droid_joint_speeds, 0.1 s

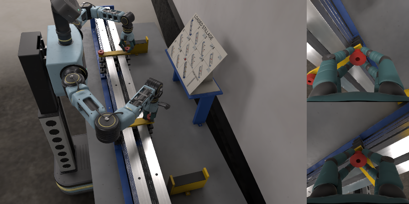R joints 94 73 -95 118 91 -88 167, 414 -291 263, 0 0 -100, -52 -86 0, 14, tips 18 -14 131, 19 17 130, -19 16 131, -19 -13 131. L joints 58 73 -55 119 84 -98 -167, 405 307 263, 0 0 -100, 86 -50 0, 12, tips 19 13 130, 19 -15 130, -19 -15 130, -19 15 130. Torso joints 737. Base. Camera 148 -1061 1265, 23 64 -74, 96 -25 8

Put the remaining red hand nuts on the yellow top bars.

[0.00, 0.01, 0.01, 0.01, 0.00, 0.00, 0.00, 0.92, 0.014, -0.117, 0.041, -0.025, 0.179, 0.083, -0.025, 0.185, 0.084, -0.025, -0.174, 0.085, 0.00, 0.01, 0.00, 0.01, 0.00, 0.00, 0.00, 1.00, 0.013, 0.074, 0.018, -0.045, -0.136, 0.056, -0.055, -0.120, 0.045, -0.035, 0.136, 0.055, 0.000, 0.000, 0.000, 0.00]
